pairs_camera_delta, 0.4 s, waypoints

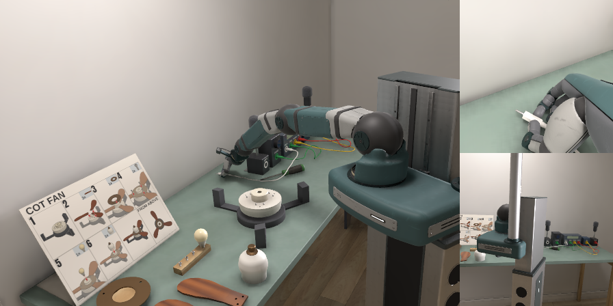R -34 100 1782, -41 83 37, 7 -37 93, 0, tips 18 35 105, 19 56 107, 7 44 68. Base. Camera 746, -10 -93 -37

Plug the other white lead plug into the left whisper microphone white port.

position x=-4 y=-28 z=-11 rotation rx=+0.1 ry=+0.1 rz=+0.1 thumb thumb_x=+1 thumb_y=+3 thumb_z=-2 index index_x=+1 index_y=-6 index_z=-3 middle middle_x=+0 middle_y=+0 middle_z=-3 | base forward=+0 left=+0 turn_left=+0.0
